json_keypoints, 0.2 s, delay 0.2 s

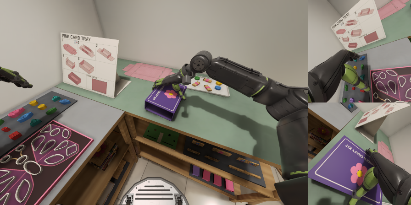R 509 -72 848, 0 -1 -100, 47 88 -1, 96, tips 14 -36 106, 21 133 104, 4 131 108, -13 131 104, -30 124 85. L 333 437 998, 0 0 -100, -100 1 0, 96, tips 15 12 123, 21 -106 124, 4 -106 125, -13 -107 122, -28 -104 102. Base. Head 0 45. Camera 102 3 1203, 71 0 -71, 0 -100 0
{"right": {"points": [508.4, -70.3, 967.9, 481.5, -123.2, 848.6, 536.5, -21.1, 847.3], "thumb": [14.4, -36.4, 106.3], "index": [21.2, 133.2, 104.3], "middle": [3.8, 130.6, 108.5], "ring": [-12.7, 131.1, 104.2], "little": [-30.4, 123.7, 85.1]}, "left": {"points": [332.9, 436.9, 1118.2, 274.8, 437.4, 998.3, 390.8, 436.8, 998.2], "thumb": [15.0, 12.0, 123.1], "index": [21.1, -105.6, 124.2], "middle": [4.0, -106.2, 125.3], "ring": [-12.6, -106.9, 121.5], "little": [-28.1, -104.4, 102.2]}, "base": [0.0, 0.0, 0.000], "head": [0.000, 0.784]}

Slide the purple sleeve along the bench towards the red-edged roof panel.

{"right": {"points": [476.1, -146.0, 960.0, 439.8, -189.7, 839.5, 515.0, -101.4, 840.6], "thumb": [17.4, -34.4, 107.3], "index": [21.2, 127.5, 108.9], "middle": [3.8, 130.8, 108.4], "ring": [-12.6, 130.4, 104.5], "little": [-30.4, 125.9, 81.8]}, "left": {"points": [332.3, 435.9, 1118.9, 274.4, 436.5, 998.9, 390.4, 435.9, 999.0]}, "base": [-0.1, -0.2, -0.001]}
